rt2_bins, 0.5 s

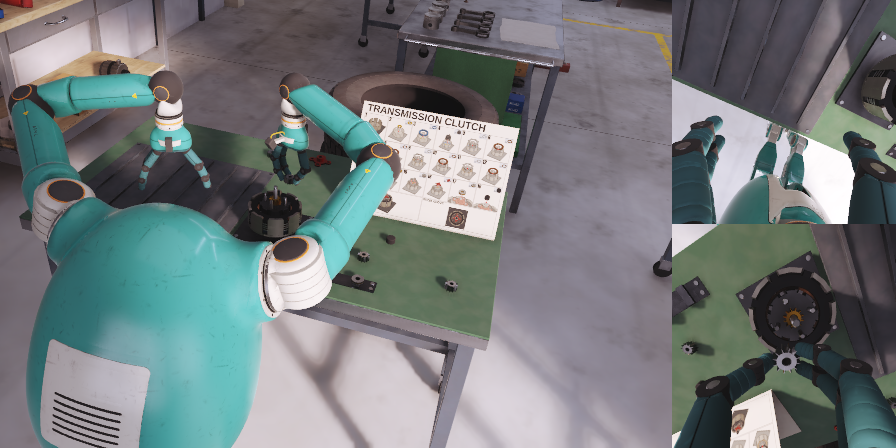R 549 -49 150, 0 0 -100, 40 92 1, 21, tips 0 -18 145, 12 20 146, -12 20 146. L 382 180 168, 0 -1 -100, 39 -92 1, 126, tips 0 75 145, 12 -74 146, -12 -74 146. Base. Camera -718 -490 945, 80 20 -57, 29 -95 8

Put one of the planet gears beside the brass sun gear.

0 128 146 113 128 127 137 244 128 128 128 128 128 128 128 128 128 128 128 128 128 128 128 0 128 128 128 128 128 128 128 128 128 128 128 128
